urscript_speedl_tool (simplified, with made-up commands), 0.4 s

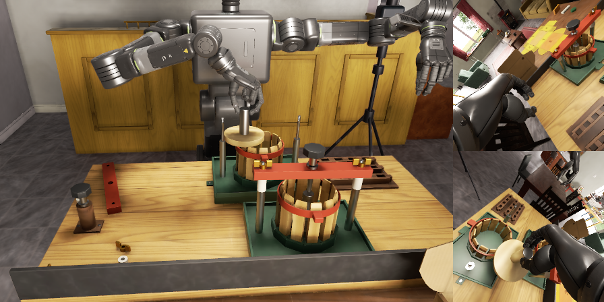R 55 368 964, 0 100 0, 100 0 6, 22, tips 15 27 124, 24 64 126, 6 65 125, -10 43 56, -22 42 51. L 549 304 963, 0 100 0, 19 0 98, 19, tips 15 -29 125, 24 -64 126, 7 -64 126, -10 -40 66, -21 -39 60. Base. Camera 674, 0 46 89, 100 0 0

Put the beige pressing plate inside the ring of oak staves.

right: speedl(in_tool([0.173, 0.120, 0.042, 0.01, 0.00, -0.01]), a=5)
right: rq_move(236)
right: set_thumb([0.000, 0.000, 0.000])
right: set_index([0.000, 0.000, 0.000])
right: set_middle([0.000, 0.000, 0.000])
right: set_ring([0.000, 0.000, 0.000])
right: set_little([0.000, 0.000, 0.000])
left: speedl(in_tool([0.000, 0.000, 0.000, 0.00, 0.00, 0.00]), a=5)
left: rq_move(203)
left: set_thumb([0.000, 0.000, 0.000])
left: set_index([0.000, 0.000, 0.000])
left: set_middle([0.000, 0.000, 0.000])
left: set_ring([0.000, 0.000, 0.000])
left: set_little([0.000, 0.000, 0.000])
set_base([0.000, 0.000, 0.000])
